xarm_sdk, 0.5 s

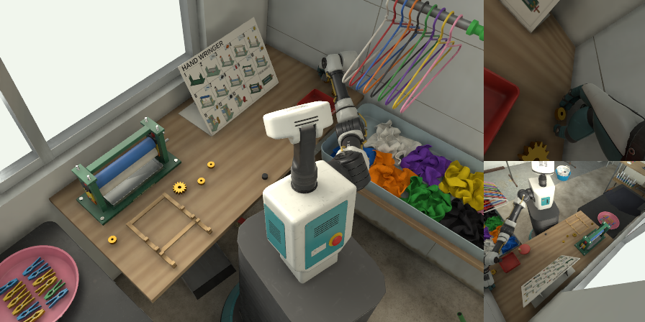R 616 -619 17, 5 -28 -96, 100 7 3, 38, tips 15 20 125, 24 73 125, 6 73 125, -10 40 66, -25 39 61. Base. Camera -397 480 1255, 52 -34 -78, -54 -84 0
arm.set_servo_cartesian([615.8, -618.7, 16.6, 178.1, 16.6, 93.3])
arm.set_gripper_position(335)
arm.move_thumb(15.1, 20.2, 124.6)
arm.move_index(23.5, 72.8, 125.4)
arm.move_middle(6.4, 73.3, 125.3)
arm.move_ring(-9.8, 40.2, 66.2)
arm.move_little(-25.3, 39.2, 61.5)
base.move(0.0, 0.0, 0.0)

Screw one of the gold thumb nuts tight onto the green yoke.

arm.set_servo_cartesian([615.9, -614.7, 13.3, 178.4, 16.4, 93.5])
arm.set_gripper_position(341)
arm.move_thumb(15.1, 20.3, 124.7)
arm.move_index(24.6, 73.7, 125.6)
arm.move_middle(6.4, 73.0, 125.3)
arm.move_ring(-9.7, 40.3, 66.0)
arm.move_little(-24.0, 38.3, 60.4)
